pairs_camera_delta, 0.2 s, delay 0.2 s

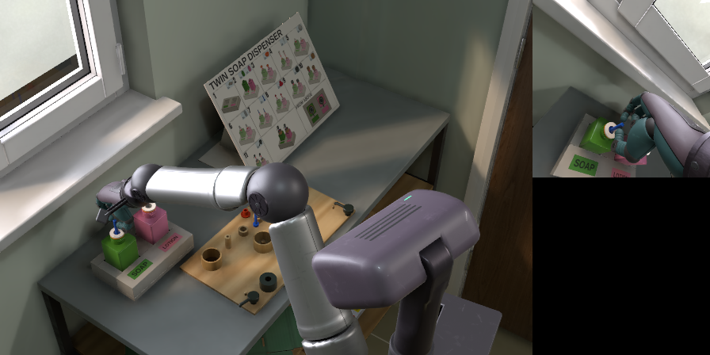R -329 101 1687, -5 68 73, -74 -52 43, 7, tips 18 29 106, 18 58 107, 6 45 63, -10 42 56, -22 42 51. Base. Camera 1354, -1 -74 -67

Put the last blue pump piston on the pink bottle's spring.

position x=+35 y=-31 z=-7 rotation rx=-0.4 ry=+1.1 rz=+1.0 grip=+3 thumb thumb_x=+0 thumb_y=+0 thumb_z=+0 index index_x=-1 index_y=+7 index_z=+1 middle middle_x=+0 middle_y=-2 middle_z=+9 ring ring_x=+0 ring_y=-2 ring_z=+8 little little_x=+1 little_y=-2 little_z=+4
